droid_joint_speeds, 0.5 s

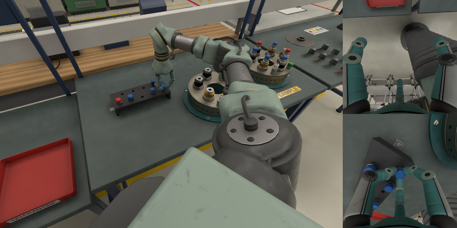R joints 66 67 -65 75 -134 108 -4, 483 -545 71, 0 0 -100, -91 42 0, 16, tips 0 -16 146, 14 9 146, -14 8 146. L joints 117 34 -78 117 -103 128 -46, 356 126 364, 0 0 -100, 0 -100 0, 142, tips 0 82 147, 71 -41 147, -71 -41 147. Torso joints 418. Base. Head -53 49. Camera 73 -64 584, 39 -53 -75, -80 -60 0

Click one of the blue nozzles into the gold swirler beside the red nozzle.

[0.08, 0.01, -0.02, 0.03, -0.03, 0.09, -0.03, 0.85, 0.000, -0.002, 0.003, 0.001, 0.001, 0.004, -0.001, 0.002, 0.004, 0.00, 0.00, 0.00, 0.00, 0.00, 0.00, 0.00, 0.00, 0.000, 0.000, 0.000, 0.000, 0.000, 0.000, 0.000, 0.000, 0.000, 0.000, 0.000, 0.000, 0.000, 0.00, 0.00]
